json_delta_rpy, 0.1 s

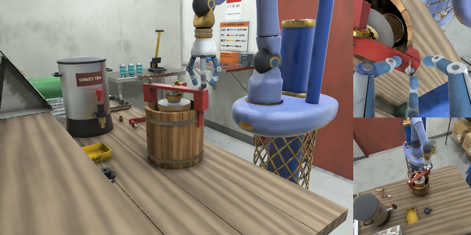R 409 -17 1091, 0 1 -100, -24 97 0, 45, tips 0 -31 147, 27 16 146, -23 18 146. Base. Camera 1058 656 1266, -59 -75 -31, -78 62 -2

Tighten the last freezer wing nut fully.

{"arm": {"position": {"x": 1.1, "y": -7.6, "z": -0.5}, "grip": 0.34, "middle": {"middle_x": -2.1, "middle_y": -0.2, "middle_z": 0.3}}}
